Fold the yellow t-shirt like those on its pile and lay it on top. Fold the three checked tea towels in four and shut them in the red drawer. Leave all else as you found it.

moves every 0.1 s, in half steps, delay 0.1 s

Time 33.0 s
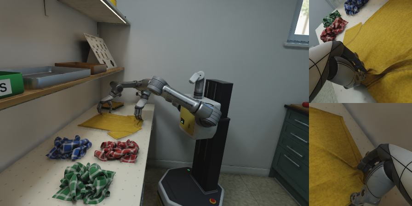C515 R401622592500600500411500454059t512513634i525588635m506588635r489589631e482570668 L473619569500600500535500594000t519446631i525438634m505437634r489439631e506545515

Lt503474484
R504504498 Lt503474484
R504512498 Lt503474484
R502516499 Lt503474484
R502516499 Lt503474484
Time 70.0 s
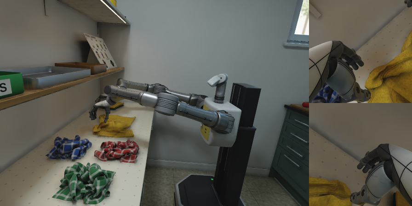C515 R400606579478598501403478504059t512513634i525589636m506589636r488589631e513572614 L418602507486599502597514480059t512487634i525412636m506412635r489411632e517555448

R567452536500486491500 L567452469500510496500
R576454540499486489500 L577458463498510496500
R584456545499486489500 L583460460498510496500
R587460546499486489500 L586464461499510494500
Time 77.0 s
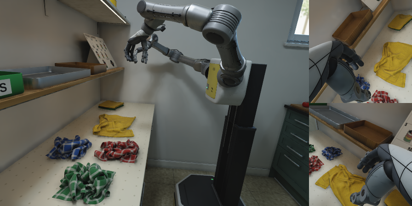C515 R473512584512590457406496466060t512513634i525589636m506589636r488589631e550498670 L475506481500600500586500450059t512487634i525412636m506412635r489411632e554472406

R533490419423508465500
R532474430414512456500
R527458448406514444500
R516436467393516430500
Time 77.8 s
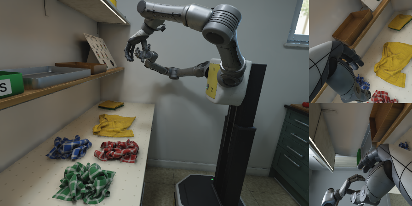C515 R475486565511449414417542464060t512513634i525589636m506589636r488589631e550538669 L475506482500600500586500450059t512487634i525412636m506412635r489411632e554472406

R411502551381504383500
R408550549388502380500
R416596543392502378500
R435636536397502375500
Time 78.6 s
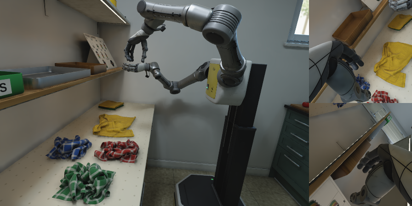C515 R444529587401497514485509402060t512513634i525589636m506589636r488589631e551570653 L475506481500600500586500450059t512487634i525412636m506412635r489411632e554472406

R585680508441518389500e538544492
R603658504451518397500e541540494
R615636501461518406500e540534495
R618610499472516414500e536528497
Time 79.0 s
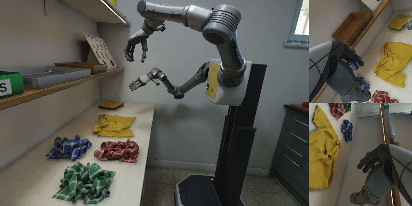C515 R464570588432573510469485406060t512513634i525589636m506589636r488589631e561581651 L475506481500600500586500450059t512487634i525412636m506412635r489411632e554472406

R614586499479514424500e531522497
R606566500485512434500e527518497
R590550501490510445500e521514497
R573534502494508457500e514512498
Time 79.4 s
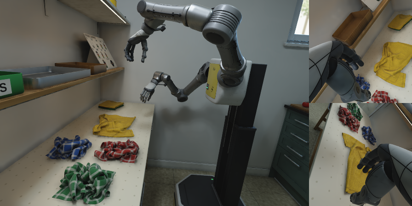C515 R490590587479598502453492412060t512513634i525589636m506589636r488589631e570587651 L475506481500600500586500450059t512487634i525412636m506412635r489411632e554472406

R557522500496506467500e510508498
R538512500499502478500e504504498
R519504502499500489500
hold
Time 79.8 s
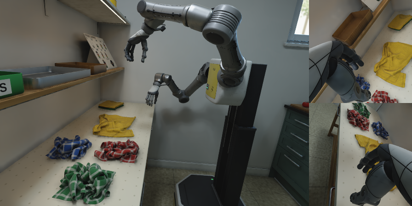C515 R501594587499600500449500414060t512513634i525589636m506589636r488589631e574589651 L475506481500600500586500450059t512487634i525412636m506412635r489411632e554472406

hold
hold
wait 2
L502502505504498498500
L504506514509494496500
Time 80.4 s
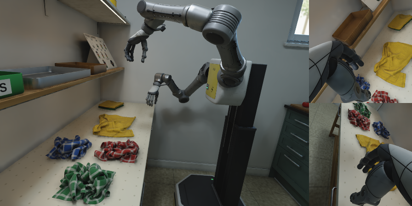C515 R501594588500600500449500414060t512513634i525589636m506589636r488589631e574589651 L475506481500600500586500450059t512487634i525412636m506412635r489411632e554472406

L504512524516490491500
L505518535524486485500
L505522544530480480500
L504524553537476474500
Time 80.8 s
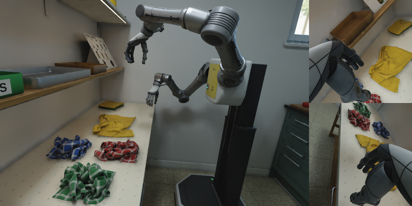C515 R501594588500600500449500414060t512513634i525589636m506589636r488589631e574589651 L475509487506599511590499456059t512487634i525412636m506412635r489411632e552474407

L505528559541470468500e476518509
L504530566546464461500e474520510
L503528569550458455500
L498528569553454447500
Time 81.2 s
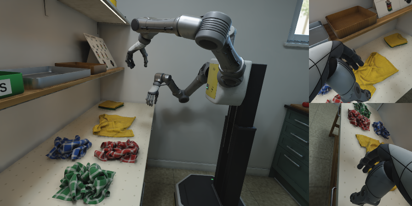C515 R501594588500600500449500414060t512513634i525589636m506589636r488589631e574589651 L476515501523587543596487475059t512487634i525412636m506412635r489411632e548477408

L493530567556450439500
L488532565559444431500
L481536559558438425500
L473540552557434417500
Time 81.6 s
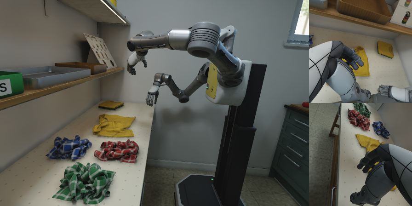C515 R501594588500600500449500414060t512513634i525589636m506589636r488589631e574589651 L475520517530548582587450498059t512487634i525412636m506412635r489411632e541485410

L466548542557432408500
L459560532557430404500
L456576520553428399500
L458590510550426394500
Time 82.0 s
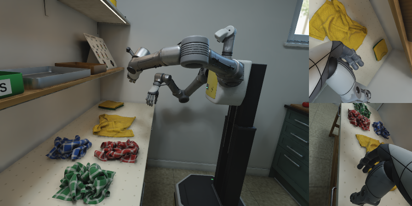C515 R501594588500600500449500414060t512513634i525589636m506589636r488589631e574589651 L467527527503503600544410501059t512487634i525412636m506412635r489411632e535497412

L463600506551424391500
L468604506552422388500
L473600512553420384500
L478588525554422383500
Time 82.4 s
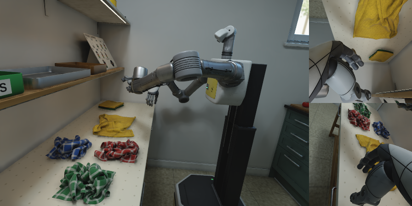C515 R501594588500600500449500414060t512513634i525589636m506589636r488589631e574589651 L454549529436490577466414461059t512487634i525412636m506411635r489411632e530510415

L489576534551424389500
L500570533545426396500
L510566522539426401500
L519568509533424404500
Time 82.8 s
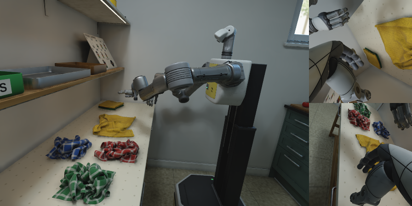C515 R501594588500600500449500414060t512513634i525589636m506589636r488589631e574589651 L449569533414536535456477413059t512487634i525411636m506411635r489411632e524520423

L529564496528424408500e493544519
L539560489524430417500e499546512
L546552486516436425500e501542508
L549544487510446434500e501536508
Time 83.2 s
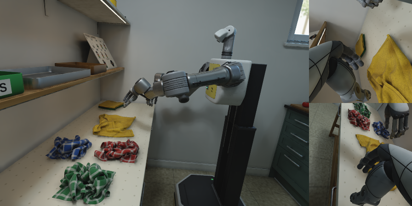C515 R501594588500600500449500414060t512513634i525589636m506589636r488589631e574589651 L456585532446584507507513401059t512487634i525411636m506411635r489411632e523528427

L550536488507454444500e502528505
L549528491504462452500e502526505
L541520494500472462500
L533514496501480473500
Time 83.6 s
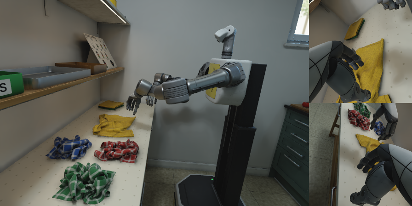C515 R501594588500600500449500414060t512513634i525589636m506589636r488589631e574589651 L468595529486599501547507412059t512487634i525411636m506411635r489411632e524536427

L523506496501488482500
L512502497499494492500e500510504
Le500510504
hold
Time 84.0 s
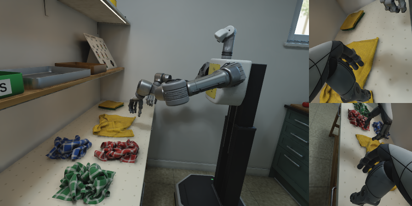C515 R501594588500600500449500414060t512513634i525589636m506589636r488589631e574589651 L473597529500600500557500418059t512487634i525411636m506411635r489411632e524537428

hold
hold
B503502499
B511506497
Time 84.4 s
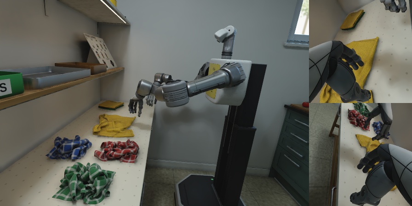C515 R501594588500600500449500414060t512513634i525589636m506589636r488589631e574589651 L473597529500600500557499418059t512487634i525411636m506411635r489411632e524538428

B522512493
B533517490
B541521488
B546524487
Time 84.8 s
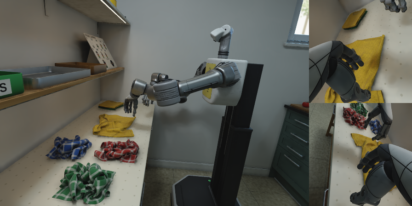C515 R492594585500600500447500415060t512513634i525589636m506589636r488589631e567589647 L462597527500600500555500416059t512487634i525411636m506411635r489411632e513538425

B548525486
B546524486
B541522488
B533518490
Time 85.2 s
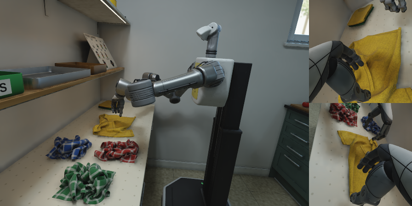C515 R473595581500600500444500417060t512513634i525589636m506589636r488589631e552589640 L441597524500600500551500414059t512487634i525411636m506411635r489411632e488538420

B523512493
B512506497
hold
hold
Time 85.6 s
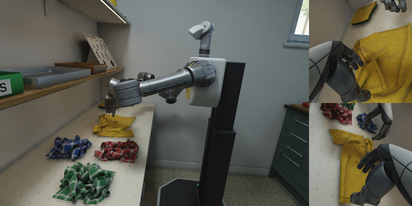C515 R465595579501600500443500418060t512513634i525589636m506589636r488589631e544589636 L433597522501600500550499413059t512487634i525411636m506411635r489411632e475538417

hold
hold
L497502499
hold
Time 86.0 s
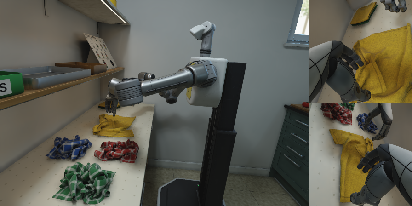C515 R466594579500600500443500418060t512513634i525589636m506589636r488589631e543589636 L433597523500600500550499413059t512487634i525411636m506411635r489411632e475538418

hold
L502506504500502500500t500498500m500501500r500501500
L498518505500504500500t501495500i500504500m500504500r500504500
L495530509500506500500t501494500i500505500m500505500r500505500
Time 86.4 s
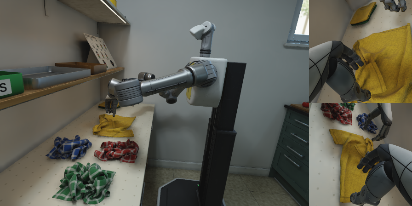C515 R466594579500600500443500418060t512513634i525589636m506589636r488589631e543589636 L433598523500600500549499413058t513486634i525412636m506412635r489411632e475538418

L492536512501506502500i500505500m500505500r500505500
L491540515501506502500t500493499i500504499m500502499
L494542516500508500500t500501500i500501500m500501500
L494544516500508500500t500501500
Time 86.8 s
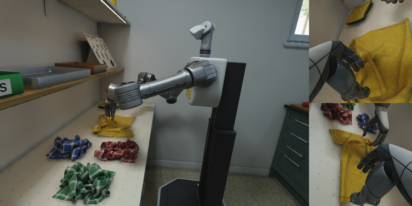C515 R466594579500600500443500418060t512513634i525589636m506589636r488589631e543589636 L431607526500600500545499410045t514479634i525418635m506417635r489417632e474542422

L492546517501508502500
L491540515501508502500
L494534511501506502500
L497524508501504502500
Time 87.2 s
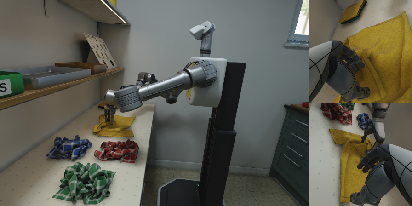C515 R466594579500600500443500418060t512513634i525589636m506589636r488589631e543589636 L429616530500600499539499408048t513481634i525417636m506417635r489417632e474547427

L498516505501504502500
L499508503
L502502499
hold
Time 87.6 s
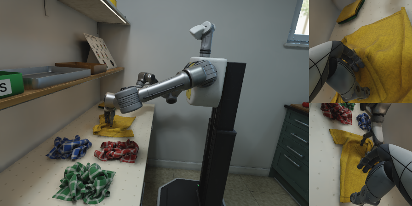C515 R466594579500600500443500418060t512513634i525589636m506589636r488589631e543589636 L428620531500600500537500407048t513481634i525417636m506417635r489417632e473549430

hold
hold
L502508499
L502516499
L502518499
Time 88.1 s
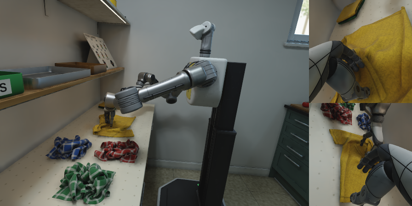C515 R466594579500600500443500418060t512513634i525589636m506589636r488589631e543589636 L428621531499600500537500407048t513481634i525417636m506417635r489417632e474549430

L502514499
L502510499
L503506497
hold
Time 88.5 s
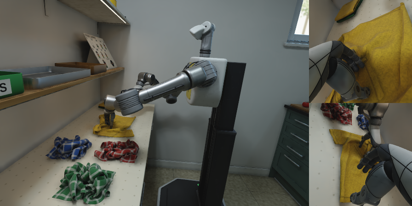C515 R466594579500600500443500418060t512513634i525589636m506589636r488589631e543589636 L428624531499600500537500407048t513481634i525417636m506417635r489417632e474552431

hold
L502502499r500500499
L502502499499500498500
Li500501499
hold
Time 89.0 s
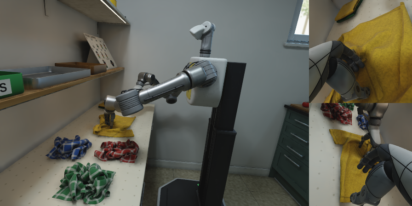C515 R466594579500600500443500418060t512513634i525589636m506589636r488589631e543589636 L428625531500600500537500407048t513481634i525417636m506417635r489417631e474552431

hold
Lt500498500i500502500m500502500r500501500
L503502497t501495500i500504500m500505500r500504501
hold
L503504497t501496500i500504500m500505500r500505500
Lt501496500i500504500m500505500r500506500
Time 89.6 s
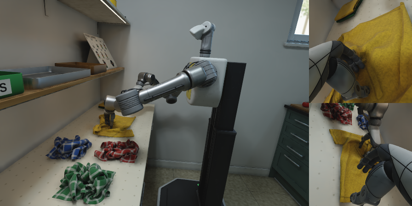C515 R466594579500600500443500418060t512513634i525589636m506589636r488589631e543589636 L428625531500600500537500407041t514478634i525421635m506420635r489420632e474552431

hold
Lt501496500i500504500m500504500r500505500
Lt501496500m500504500r500506500
Li500504500m500504500
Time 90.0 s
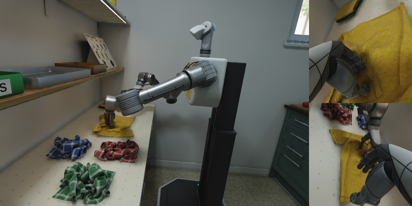C515 R466594579500600500443500418060t512513634i525589636m506589636r488589631e543589636 L428625531500600500537500407034t514475634i525424635m506424635r489425632e474552431

L501504497t501496500i500504500m500504500r500506500
Lt501495500i500504500m500504500r500506500
L503504497t501495500i500504500m500504500r500506500
Lt501495500i500505500m500504500r500506500
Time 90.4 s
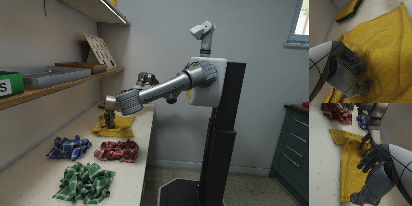C515 R466594579500600500443500418060t512513634i525589636m506589636r488589631e543589636 L428625531500600500537500407028t515472634i525428635m506428635r489432632e474552431

Lt501494500i500505500m500504500r500506499
Lt501494500i500506500m500504500r500507499
Lt501494500i500506500m500504501r500506499
Lt501493499i500507499m500504500r500505500
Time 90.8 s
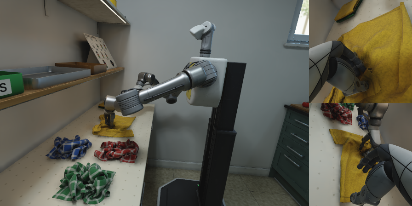C515 R466594579500600500443500418060t512513634i525589636m506589636r488589631e543589636 L428625531500600500537500407020t515468635i525432636m506432635r489439631e474552431

Lt501492499i499507499m500505500r500505500
Li499507500m500505500r500505500
Lt501494500i499506500m500505500r500505500
Lt501494500i500507499m500505500
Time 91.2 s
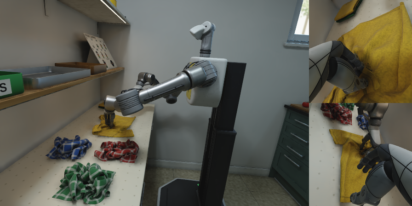C515 R466594579500600500443500418060t512513634i525589636m506589636r488589631e543589636 L428625531500600500537500407009t516463635i525437636m506438635r489445632e474552431

Lt501494500i500504499m500505500
Lt501492499m500505500
Lt501497499m500506499
Lt501494499i499504499m500502499
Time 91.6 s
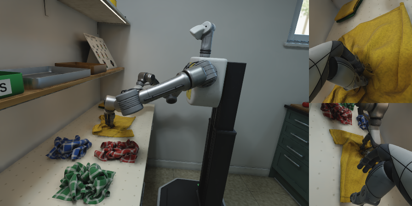C515 R466594579500600500443500418060t512513634i525589636m506589636r488589631e543589636 L428625531500600500537500407003t517460636i525440636m506442636r489447632e474552431

L503504497t503479493i498512496m500506497
Lt505465485i496519492m499510495
Lt506456477i495524488m499514493
Lt506457477
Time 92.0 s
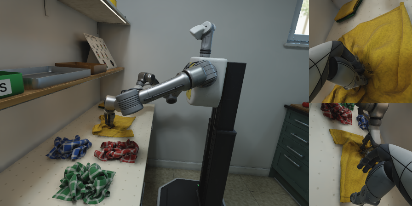C515 R466594579500600500443500418060t512513634i525589636m506589636r488589631e543589636 L428625531500600500537500407000t517458635i524443636m506442636r489448632e474552431

Lt506458477
Lt506458477
Lt506458478
Lt506458478
Lt506458477
Lt506458477
Lt506458477
Lt506458477
Lt506458477
Lt506458477
R501500497t501504500i500498500m500497500r500498500 L504502498t506458477
R503502488500496500500t501506500i500495500m500494500r500495500 L504490498501500502500t506458477
R504502476500492500500 L501476497t506458477
R504504465501490502500t500502500i500499500m500499500r500496500 L499462498500500504500t506458477
